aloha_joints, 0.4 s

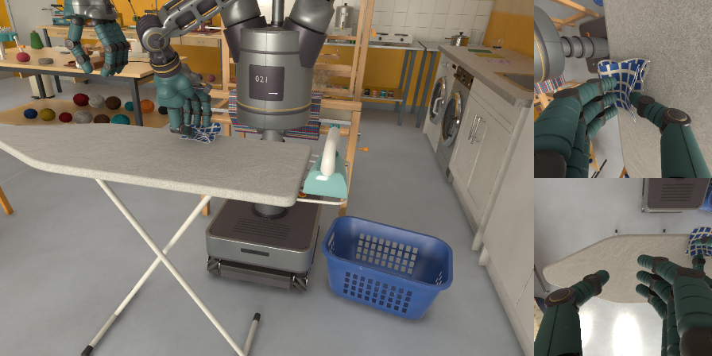R joints 32 23 9 109 -32 44 -92, 561 -484 1101, 0 1 -100, 0 100 1, 60, tips 0 -45 232, 37 42 235, 0 43 235, -37 43 235. L joints -5 81 33 73 -42 76 -130, 547 -167 925, -47 6 -88, 88 -9 -47, 26, tips 0 28 232, 37 -25 235, 0 -26 235, -37 -25 235. Torso joints 241. Camera 1642 345 1340, -87 -19 -46, -23 97 3
[-0.085, 1.406, 0.577, 1.282, -0.739, 1.331, -2.276, 0.13, 0.000, 0.028, 0.232, 0.037, -0.025, 0.235, 0.000, -0.026, 0.235, -0.037, -0.025, 0.235, 0.563, 0.396, 0.156, 1.909, -0.551, 0.771, -1.604, 0.30, 0.000, -0.045, 0.232, 0.037, 0.042, 0.235, 0.000, 0.043, 0.235, -0.037, 0.043, 0.235, 0.241]

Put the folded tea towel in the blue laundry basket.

[-0.098, 1.400, 0.586, 1.216, -0.725, 1.386, -2.308, 0.29, 0.000, 0.045, 0.232, 0.037, -0.042, 0.235, 0.000, -0.043, 0.235, -0.037, -0.042, 0.235, 0.563, 0.396, 0.156, 1.909, -0.551, 0.771, -1.604, 0.30, 0.000, -0.046, 0.232, 0.037, 0.042, 0.235, 0.000, 0.043, 0.235, -0.037, 0.043, 0.235, 0.241]
